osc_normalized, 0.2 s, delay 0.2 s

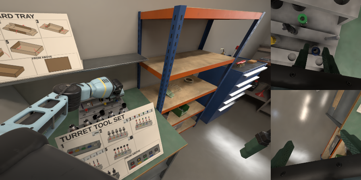R 319 -280 303, 0 1 -100, 17 99 1, 110. L 650 398 47, 26 26 -93, 72 -69 1, 31. Base. Camera 116 30 603, 76 28 -58, 34 -94 0

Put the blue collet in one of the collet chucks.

[0.000, 0.000, 0.000, 0.000, 0.000, 0.000, -1.00, 0.001, 0.000, 0.010, 0.000, 0.000, 0.000, 1.00, 0.000, 0.000, 0.000]
